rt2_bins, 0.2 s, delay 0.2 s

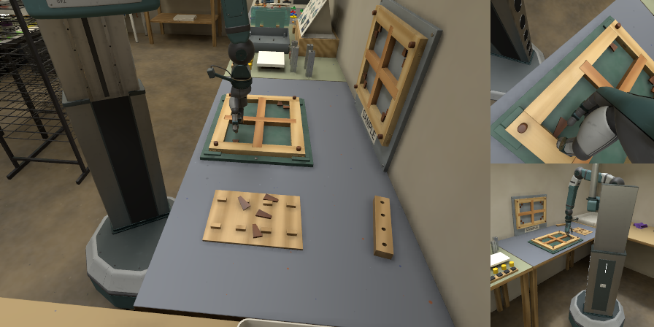R 264 355 866, 52 -30 -80, -68 41 -60, 13, tips 15 27 124, 16 66 125, 6 44 74. Base. Camera 1019 25 1366, -71 34 -62, 43 90 1

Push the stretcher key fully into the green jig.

0 128 128 120 128 128 128 181 128 120 128 128 136 128 128 128 128 128 128 128
